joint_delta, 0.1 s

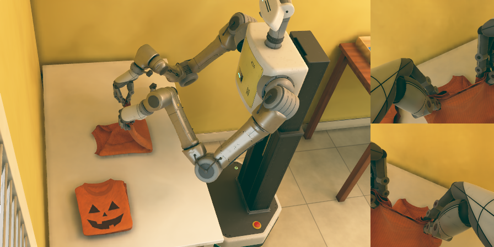R joints 28 15 -21 119 18 -99 45, 613 -110 957, -4 28 -96, 100 1 -4, 0, tips 17 39 135, 26 54 136, 5 54 136, -11 52 131. L joints 35 12 -35 115 15 -98 59, 612 13 957, -3 -27 -96, -100 0 4, 0, tips 17 -39 135, 26 -54 136, 4 -52 135, -11 -51 131. Torso joints 754. Base. Camera 826 1303 2365, -23 -65 -72, -97 21 12

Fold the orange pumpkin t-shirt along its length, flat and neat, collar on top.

R531495513424534496497500t506541479i493477488m501486492r500500500 L535516502430570517512500t505460480i493524488m502510494r500500501 B500500500
